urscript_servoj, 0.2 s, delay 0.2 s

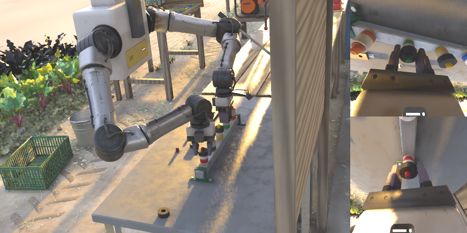R joints 25 44 -41 115 50 -100 131, 417 -258 100, 0 1 -100, 99 12 0, 38. L joints 77 19 -108 102 72 -71 -93, 432 27 99, -1 0 -100, -1 -100 0, 37. Torso joints 422. Camera 855 -1532 837, -35 85 -40, 94 33 -12
servoj([0.4290, 0.7701, -0.7168, 2.0080, 0.8718, -1.7491, 2.2781]) # right
rq_move(152) # right
servoj([1.3379, 0.3362, -1.8914, 1.7778, 1.2637, -1.2410, -1.6183]) # left
rq_move(153) # left
set_torso([0.422])

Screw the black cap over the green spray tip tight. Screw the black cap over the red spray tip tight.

servoj([0.4286, 0.7684, -0.7155, 2.0073, 0.8708, -1.7505, 2.2844]) # right
rq_move(116) # right
servoj([1.3557, 0.3340, -1.9111, 1.7799, 1.2710, -1.2250, -1.8318]) # left
rq_move(185) # left
